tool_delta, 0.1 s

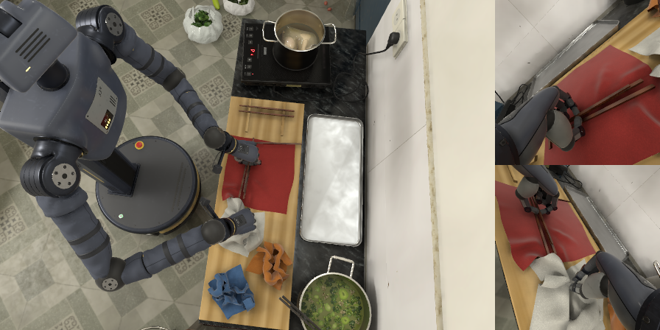R -7 1222 186, 0 100 0, 88 0 48, 0, tips 15 39 126, 16 54 126, 7 44 66, -10 41 59, -21 41 53. L 20 1245 406, 9 100 -1, -99 9 11, 0, tips 18 -37 106, 19 -53 108, 7 -44 64, -10 -42 57, -22 -41 52. Base. Camera 2007, 1 95 31, 100 -1 0

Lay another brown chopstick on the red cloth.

R488495498t501512496i502488496m500500499r500501499l500500499 L500500501t501496499i501503498m500500500r500501500l501500501 B500500500
